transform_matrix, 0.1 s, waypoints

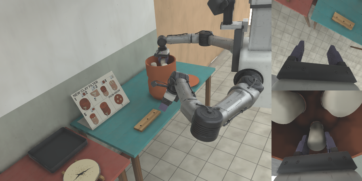R 655 -401 285, 0 0 -100, 100 -5 0, 46. L 425 301 379, 47 0 -88, 0 -100 0, 70. Base. Camera 83 1254 1086, 40 -76 -51, -91 -38 -14
right matrix: 0.050 0.999 0.004 0.655 0.999 -0.050 -0.002 -0.401 -0.002 0.004 -1.000 0.285; gripper: 0.046
left matrix: 0.881 0.002 0.473 0.425 0.002 -1.000 0.000 0.301 0.473 0.001 -0.881 0.379; gripper: 0.070
base: 0.000 0.000 0.000

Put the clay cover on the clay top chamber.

right matrix: 0.862 0.506 0.006 0.655 0.506 -0.863 0.000 -0.401 0.005 0.003 -1.000 0.285; gripper: 0.045
left matrix: 0.880 -0.001 0.476 0.425 0.001 -1.000 -0.005 0.300 0.476 0.005 -0.880 0.379
base: 0.000 -0.001 0.001
